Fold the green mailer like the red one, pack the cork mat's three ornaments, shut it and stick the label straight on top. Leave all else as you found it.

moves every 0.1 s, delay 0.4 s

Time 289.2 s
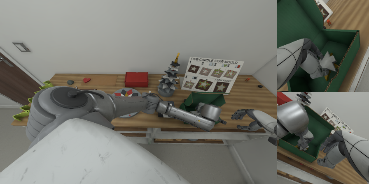C551 R629618298501599514506486599029t515528634i524574636m506574635r488574631e634578178 L611661330500600500448500415022t514478634i516427635m507452568r489454560e509606322 E536551

Lt500503500i500498500
Lt499506500i500491500m500501504r500501503
Lt498509500i500487500m500502507r500501506
Lt499509500i501484500m500502508r500501507
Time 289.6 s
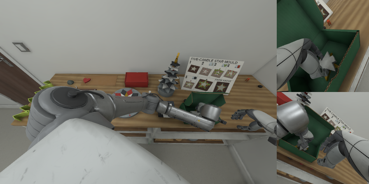C551 R629618298501599514506486599029t515528634i524574636m506574635r488574631e634578178 L611661330500600500448500415025t514480634i516425635m507452568r489454560e509606322 E536551

Lt499504500i500492500m500500507r500501506
Li500498500m500499505r500501505
Lt500499500r500501504
hold
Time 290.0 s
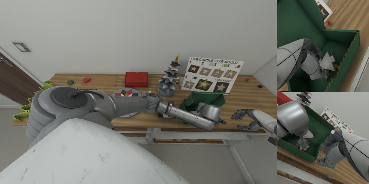C551 R629617298501599514506486599029t515528634i524574636m506574635r488574631e634578178 L611660330500600500448500415037t512487634i516414635m507453573r489455564e509606322 E536551

Lm500500501
hold
hold
Le501504493
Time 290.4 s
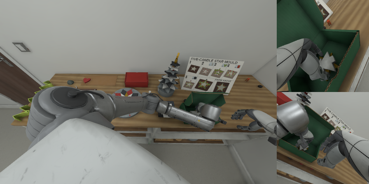C551 R629618298501599514506486599029t515528634i524574636m506574635r488574631e634578178 L611660330500600500448500415042t512489634i516409635m507453579r489456571e509606322 E536551

Le500512482
Le500518473
Le501518469
Le502515468
Le503509475
hold
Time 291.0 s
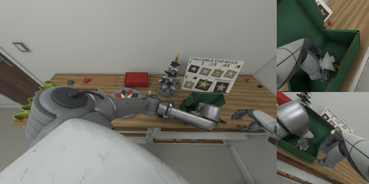C551 R629618298501599514506486599029t515528634i524574636m506574635r488574631e634578178 L611660330499600500448500415042t512489634i516409635m507453580r489456571e508609319 E536551

hold
hold
L498489499501500499500t499503500i500496500e501496507
L498479498502500499500i500497500e501493514
